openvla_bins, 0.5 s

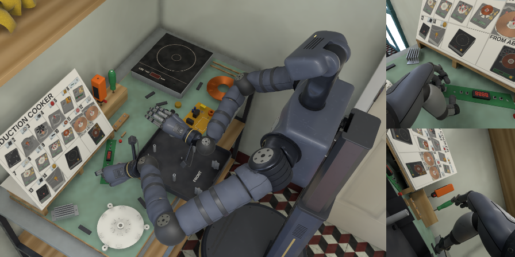R -136 -24 1670, -56 -28 78, -64 -45 -62, 96, tips 15 -12 123, 21 106 124, 4 106 125, -13 107 122, -28 104 102. L -318 155 1605, -33 4 94, 90 -30 32, 16, tips 17 -26 107, 18 -69 108, 7 -43 73, -10 -40 65, -22 -39 58. Base. Camera 2253, 8 -61 -79

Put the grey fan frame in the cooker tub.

128 128 128 128 128 128 255 128 128 128 128 128 128 128 128 128 128 128 128 128 128 128 125 137 122 125 171 181 35 128 127 129 128 129 128 128 128 128 128 128 128 128 128 128 128 128 128
